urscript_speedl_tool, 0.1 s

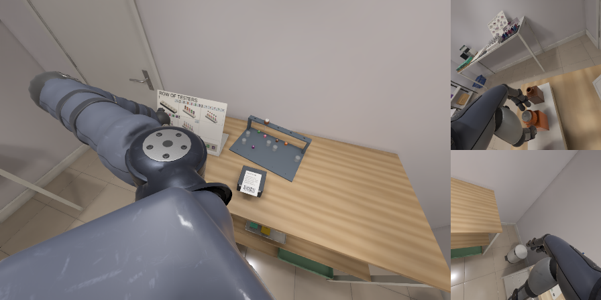R 468 199 -326, 0 100 0, 89 0 46, 96, tips 15 -12 123, 21 106 124, 4 106 125, -13 107 122, -28 104 102. L -376 609 502, -2 100 1, 99 2 15, 37, tips 15 -21 124, 24 -73 125, 6 -73 126, -10 -42 60, -22 -40 54. Base. Head 63 51. Camera 725, 0 77 63, 100 0 0

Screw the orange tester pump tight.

speedl(in_tool([0.000, 0.000, 0.000, 0.00, 0.00, 0.00]), a=5) # right
rq_move(0) # right
set_thumb([0.000, 0.000, 0.000]) # right
set_index([0.000, 0.000, 0.000]) # right
set_middle([0.000, 0.000, 0.000]) # right
set_ring([0.000, 0.000, 0.000]) # right
set_little([0.000, 0.000, 0.000]) # right
speedl(in_tool([0.006, 0.003, -0.001, -0.01, -0.08, -2.09]), a=5) # left
rq_move(155) # left
set_thumb([0.000, 0.000, 0.000]) # left
set_index([0.000, 0.000, 0.000]) # left
set_middle([0.000, 0.000, 0.000]) # left
set_ring([-0.004, -0.006, 0.018]) # left
set_little([0.001, 0.005, 0.023]) # left
set_base([0.000, 0.000, 0.00])
set_head([0.00, 0.00])
